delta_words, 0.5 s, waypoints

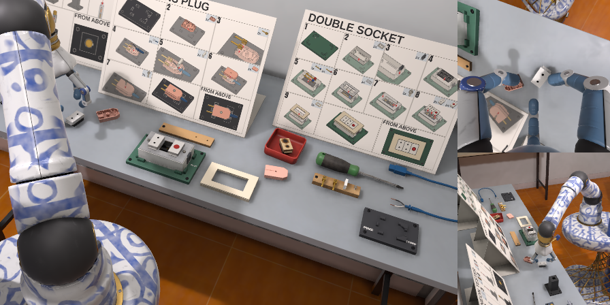R -313 745 882, 29 94 -17, -81 34 48, 50, tips 0 -33 134, 28 17 134, -29 16 134. Base. Camera 798, 6 70 71, 100 -9 0

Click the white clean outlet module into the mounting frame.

R right 10 down 28 near 11 cw 1 close 1t500501499i499499500m501500500
